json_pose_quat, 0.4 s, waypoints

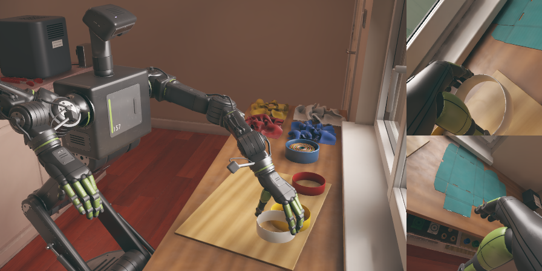R 301 -412 235, 0 0 -100, 100 0 0, 96, tips 15 -12 123, 21 106 124, 4 106 125, -13 107 122, -28 104 102. L 658 -59 90, 1 -1 -100, -97 24 -2, 96, tips 15 15 122, 21 -105 124, 4 -105 125, -13 -101 122, -27 -96 107. Base. Camera 949 -957 728, -46 80 -38, 87 50 -1
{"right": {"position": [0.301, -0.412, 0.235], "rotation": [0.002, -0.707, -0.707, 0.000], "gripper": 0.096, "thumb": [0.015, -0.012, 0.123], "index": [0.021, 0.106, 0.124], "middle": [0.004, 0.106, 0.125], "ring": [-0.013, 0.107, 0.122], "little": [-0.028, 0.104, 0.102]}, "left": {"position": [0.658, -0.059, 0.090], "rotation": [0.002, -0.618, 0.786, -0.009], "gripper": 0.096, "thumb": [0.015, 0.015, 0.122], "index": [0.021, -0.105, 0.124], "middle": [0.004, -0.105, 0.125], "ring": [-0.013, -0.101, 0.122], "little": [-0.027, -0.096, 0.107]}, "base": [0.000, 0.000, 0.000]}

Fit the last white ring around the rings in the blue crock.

{"right": {"rotation": [0.001, -0.707, -0.707, 0.000]}, "left": {"position": [0.643, 0.029, 0.108], "rotation": [-0.001, -0.658, 0.753, -0.007], "gripper": 0.094, "thumb": [0.015, 0.007, 0.125], "index": [0.021, -0.098, 0.126], "middle": [0.004, -0.104, 0.125], "little": [-0.028, -0.097, 0.106]}}
